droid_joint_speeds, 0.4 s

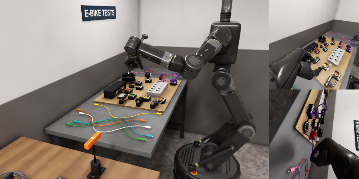R joints 61 86 -119 126 -51 -38 58, 347 -352 905, 70 -39 -60, 50 87 2, 1, tips 14 36 125, 16 58 126, 7 45 63, -10 42 56, -22 42 51. L joints 41 62 -15 76 107 -92 -14, 438 399 1113, -29 -49 -82, -87 50 1, 10, tips 15 -29 125, 15 -64 126, 6 -44 74, -10 -40 66, -21 -39 60. Torso joints 387. Base. Camera 21 1519 1421, 35 -87 -35, -93 -36 -2

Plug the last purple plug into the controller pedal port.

[0.17, 0.38, 0.68, 0.46, 2.08, 0.35, -1.48, 1.00, 0.000, 0.000, 0.000, 0.000, 0.000, 0.000, 0.000, 0.000, 0.000, -0.002, 0.004, 0.000, 0.000, 0.000, 0.000, 0.00, 0.00, 0.00, 0.00, 0.00, 0.00, 0.00, 0.89, 0.000, 0.000, 0.000, 0.000, 0.000, 0.000, 0.000, 0.000, 0.000, 0.000, 0.000, 0.000, 0.000, 0.000, 0.000, 0.000, 0.000, 0.000, 0.000]
